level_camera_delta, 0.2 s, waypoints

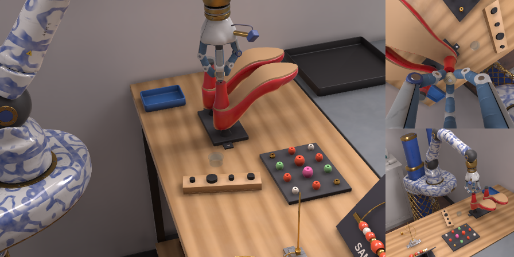R 19 666 1285, -1 100 1, -87 0 -50, 17, tips 0 -16 144, 14 9 145, -15 10 145. Camera 857, -4 54 84, 100 7 0

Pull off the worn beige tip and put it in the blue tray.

R493475508500500500504t500524485i467481473m533478472
